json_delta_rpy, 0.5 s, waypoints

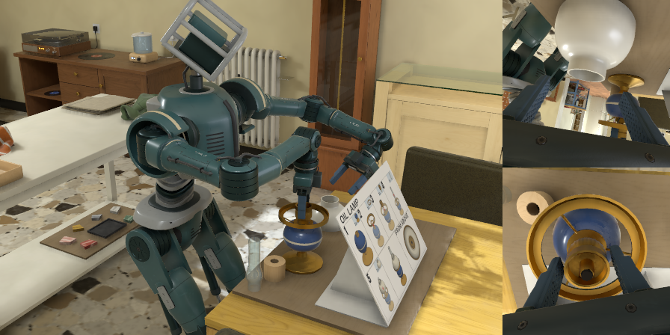R 383 -9 187, 0 0 -100, -26 97 0, 57. L 383 308 135, -39 -67 -62, 87 -50 -1, 85. Base. Camera 939 -1313 894, -45 81 -38, 87 49 0

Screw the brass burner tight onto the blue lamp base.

{"right": {"position": {"x": 0.4, "y": -0.5, "z": 0.1}, "rotation": {"roll": 0.0, "pitch": 0.0, "yaw": 2.3}, "grip": 0.40}, "left": {"position": {"x": 0.1, "y": 0.2, "z": 0.3}}, "base": {"forward": -0.3, "left": -0.1, "turn_left": 0.0}}
